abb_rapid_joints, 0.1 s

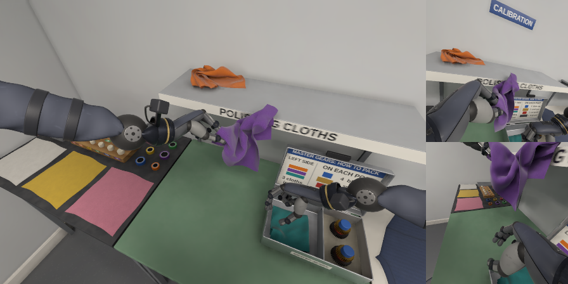R joints 81 78 -110 124 104 -23 4, 386 -182 205, -26 47 -84, 85 52 3, 35, tips 15 22 124, 24 72 125, 6 72 125, -10 40 66, -21 39 60. L joints 124 36 -136 120 138 16 30, 495 -24 398, -12 -82 -56, -95 26 -17, 0, tips 14 -41 125, 23 -48 125, 7 -52 127, -10 -43 56, -22 -42 51. Torso joints 804. Head 0 43. Camera 133 0 720, 73 0 -68, 0 -100 0
T_ROB_R: MoveAbsJ [81.0,77.7,-110.1,123.5,104.0,-23.0,4.0], vmax, fine, tool0;
T_ROB_R: g_MoveTo 34.9;
T_ROB_R: Set_thumb [15.3,22.0,124.3];
T_ROB_R: Set_index [23.7,71.7,125.5];
T_ROB_R: Set_middle [6.4,72.0,125.4];
T_ROB_R: Set_ring [-9.8,40.5,66.3];
T_ROB_R: Set_little [-21.5,39.1,59.9];
T_ROB_L: MoveAbsJ [123.7,35.5,-136.4,119.5,137.7,15.7,30.3], vmax, fine, tool0;
T_ROB_L: g_MoveTo 0.0;
T_ROB_L: Set_thumb [14.0,-41.4,125.0];
T_ROB_L: Set_index [23.4,-48.0,125.0];
T_ROB_L: Set_middle [6.5,-52.5,126.6];
T_ROB_L: Set_ring [-10.1,-42.6,55.7];
T_ROB_L: Set_little [-21.9,-41.5,51.0];
Set_torso [803.6];
Set_head [0.0,43.0];

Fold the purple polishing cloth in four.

T_ROB_R: MoveAbsJ [77.8,77.4,-108.2,121.2,115.1,-22.4,-3.9], vmax, fine, tool0;
T_ROB_R: g_MoveTo 35.1;
T_ROB_R: Set_thumb [15.4,21.6,124.3];
T_ROB_R: Set_index [23.7,71.4,124.8];
T_ROB_R: Set_middle [6.3,72.1,125.3];
T_ROB_R: Set_ring [-9.9,40.8,65.5];
T_ROB_R: Set_little [-21.1,38.4,59.3];
T_ROB_L: MoveAbsJ [134.5,29.5,-143.8,122.0,144.0,16.4,27.5], vmax, fine, tool0;
T_ROB_L: Set_thumb [18.1,-72.6,109.7];
T_ROB_L: Set_index [19.0,-33.9,118.8];
T_ROB_L: Set_middle [4.6,-35.6,116.9];
T_ROB_L: Set_ring [-10.6,-42.4,55.8];
T_ROB_L: Set_little [-21.5,-41.5,51.0];
